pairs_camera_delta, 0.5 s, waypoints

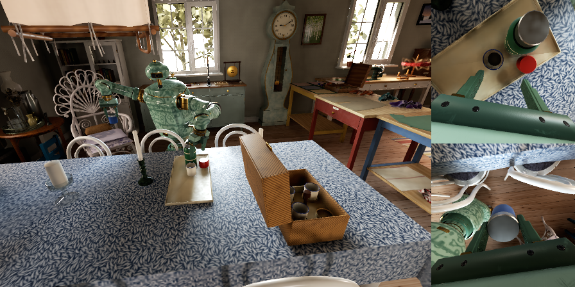R -750 -201 1475, 2 90 44, -97 12 -19, 56. L -100 43 1123, -14 82 56, 66 -34 67, 76. Base. Camera 683, -3 -90 -44

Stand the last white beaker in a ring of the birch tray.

R: position x=+0 y=+0 z=+0 grip=-8 | L: position x=-38 y=+52 z=+10 rotation rx=-0.2 ry=+12.3 rz=+5.2 | base forward=+0 left=+0 turn_left=+0.0
